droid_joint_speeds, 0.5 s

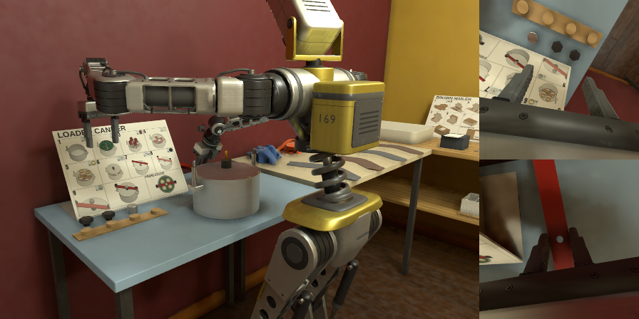R joints 76 15 -96 68 -126 59 59, 611 -54 76, 49 4 -87, 10 -99 1, 30. L joints 91 55 -80 75 88 -100 -152, 512 378 255, 0 0 -100, -15 99 0, 74. Torso joints 432. Base. Camera -543 821 469, 70 -67 -24, -69 -73 0

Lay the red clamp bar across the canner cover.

[0.32, 0.43, 0.08, 0.81, 0.30, 0.34, -0.15, 0.82, 0.00, 0.00, 0.00, -0.01, 0.00, 0.00, 0.00, 0.33, -0.001, 0.000, 0.000, 0.000]
